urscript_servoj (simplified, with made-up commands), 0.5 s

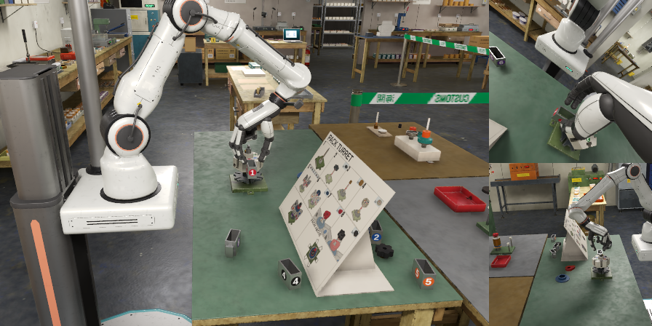R joints -20 25 100 -25 112 159, 437 166 1002, -1 0 -100, -100 -3 1, 39, tips 21 37 177, 34 97 178, 9 97 178, -14 60 82, -31 58 74. Torso joints 569. Base. Camera 269 -1055 1489, 11 92 -38, 99 -11 1
servoj([-0.3552, 0.4378, 1.7367, -0.4386, 1.9492, 2.7688])
rq_move(183)
set_thumb([0.021, 0.037, 0.177])
set_index([0.034, 0.097, 0.178])
set_middle([0.009, 0.097, 0.178])
set_ring([-0.014, 0.060, 0.082])
set_little([-0.031, 0.058, 0.074])
set_torso([0.569])
set_base([0.000, 0.000, 0.0000])

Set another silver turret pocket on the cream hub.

servoj([-0.2980, 0.4288, 1.5538, -0.8476, 2.2096, 2.2568])
rq_move(160)
set_thumb([0.021, 0.031, 0.177])
set_index([0.034, 0.103, 0.178])
set_middle([0.009, 0.103, 0.178])
set_ring([-0.014, 0.058, 0.092])
set_little([-0.031, 0.056, 0.083])
set_base([0.000, 0.000, -0.0001])
